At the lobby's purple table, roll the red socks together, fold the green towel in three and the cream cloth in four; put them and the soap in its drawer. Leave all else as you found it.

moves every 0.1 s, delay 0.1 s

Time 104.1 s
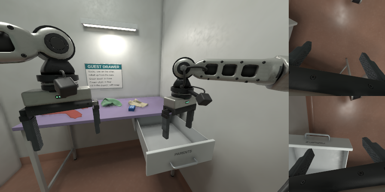C513 R530550324500600500415500448110e595502294 L453540301500600500415500448110e412498243 E469513

hold
R500498500 L500498500
R500493500e500493500 L500493500e500493500
R500486500e500485500 L500486500e500485500
R500479500e500480500 L500479500e500480500
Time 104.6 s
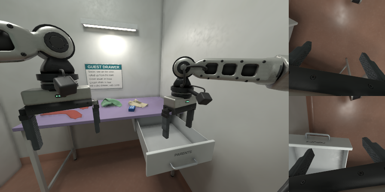C513 R530550324500600500415500448110e595503293 L453539301500600500415500448110e412499243 E469513

R500475500e499478499 L500475500e501478500
R500476500e499478499 L500476500e501478500
R500479500e500480500 L500479500e500480500
R500481500e500480500 L500481500e500480500
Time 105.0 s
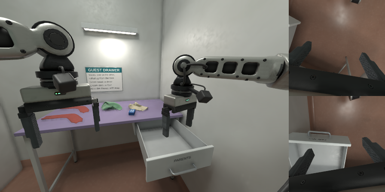C513 R530548324500600500415500448110e595501293 L453538301500600500415500448110e412498243 E469513

R500481500e500480500 L500481500e500480500
R500479500e500480500 L500479500e500480500
R500480500e500480500 L500480500e500480500
R500481500e500480500 L500481500e500480500
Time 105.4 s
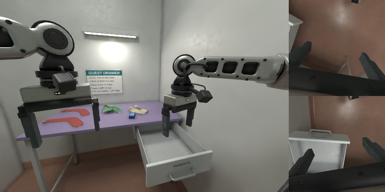C513 R530548324500600500415500448110e595501293 L453538301500600500415500448110e412498243 E469513

R500481500e500480500 L500481500e500480500
R500480500e500480500 L500480500e500480500
R500483500e500481501 L500483500e499481500
R500489500e501485502 L500489500e498485501
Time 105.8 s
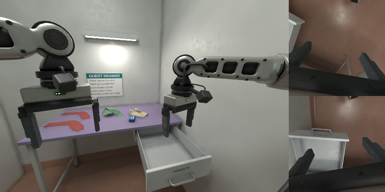C513 R530549324500600500415500448110e595501293 L453539301500600500415500448110e412498242 E469513

R500496500 L500496500
hold
hold
hold
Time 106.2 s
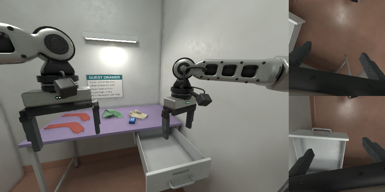C513 R530550324500600500415500448110e595502294 L453540301500600500415500448110e412498243 E469513

hold
B500500501
B500500510
B500500524
R499500500 B500500539
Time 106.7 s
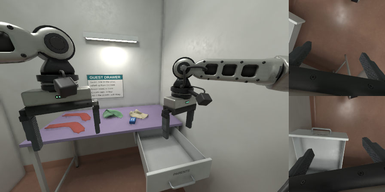C513 R530550324500600500415500448110e594502295 L453540301500600500415500448110e411498241 E469513

B500500552
R499500500 L499500500 B500500562
B500500567
R499499500 L499500499 B500500568
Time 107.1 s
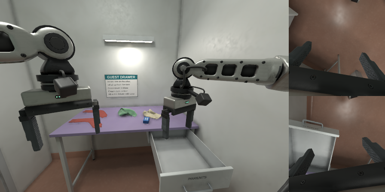C513 R529550324500600500415500448110e595502294 L453540301500600500415500448110e412498243 E469513

B500500565
B500500558
B500500547
B500500534
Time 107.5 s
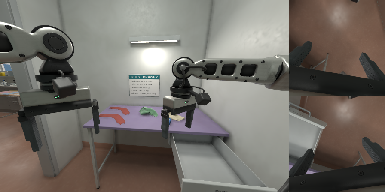C513 R529550324500600500415500448110e593502295 L452540300500600500415500448110e411498241 E469513

R501500500 L501500501 B500500519
B501500505
R502500500 B505500496
L501500500 B512500491
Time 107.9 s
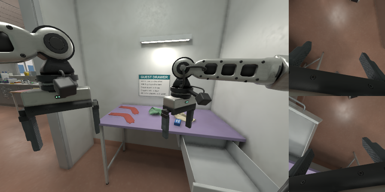C513 R529550324500600500415500448110e595502294 L453540301500600500415500448110e411498243 E469513

L500500501 B519500488
R499501501 B525500484
B531499480
B537499476
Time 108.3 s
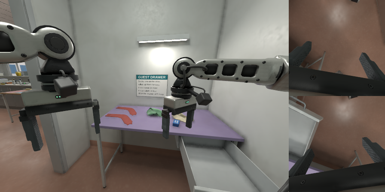C513 R530550324500600500415500448110e595502295 L453540301500600500415500448110e411498245 E469513

B542499472
B547499469
R501500500 B552498466
B557498463
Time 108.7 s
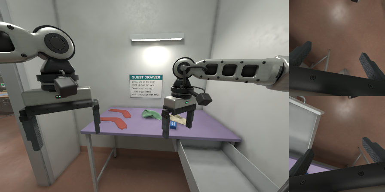C513 R530550324500600500415500448110e595502295 L453540301500600500415500448110e411498247 E469513

B560498460
B563498458
L501500500 B566497457
B568497455
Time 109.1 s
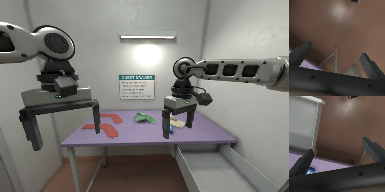C513 R530550324500600500415500448110e595502294 L453540301500600500415500448110e412498243 E469513

B570497454
B571497453
B571497453
B570497453
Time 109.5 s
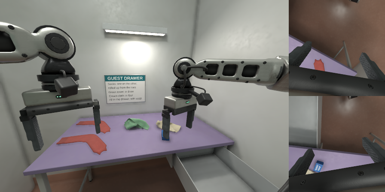C513 R530550324500600500415500448110e595502295 L453540301500600500415500448110e411498248 E469513

B569497454
B568497455
B566497457
B564498458
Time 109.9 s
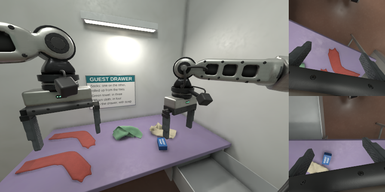C513 R530550324500600500415500448110e595502294 L453540301500600500415500448110e412498243 E469513

B561498460
B557498462
B552498465
B547499468
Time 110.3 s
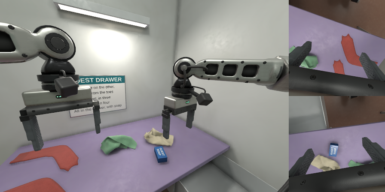C513 R530550324500600500415500448110e595502295 L453540301500600500415500448110e411498246 E469513

B543499472
B538499476
R500500500 L500500500 B532499479
B525500483
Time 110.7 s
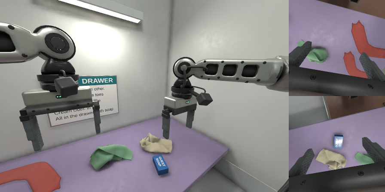C513 R530550324500600500415500448110e595502293 L453540301500600500415500448110e412498243 E469513

B519500487
R499499499 B513500492
B506500496
hold
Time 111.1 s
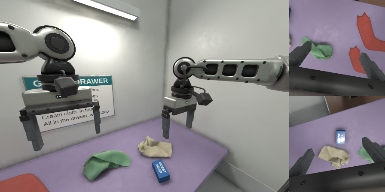C513 R530550324500600500415500448110e595502293 L453540301500600500415500448110e412498243 E469513

hold
hold
R500501501
L499500500
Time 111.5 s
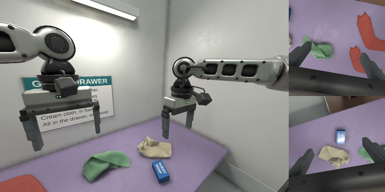C513 R530550324500600500415500448110e595502294 L453540301500600500415500448110e412498243 E469513

hold
hold
hold
E510510
E536534
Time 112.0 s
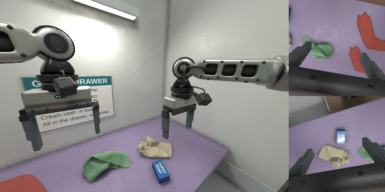C513 R530550324500600500415500448110e595502294 L453540301500600500415500448110e412498243 E469513

E568565
E593589
E600595
E586582
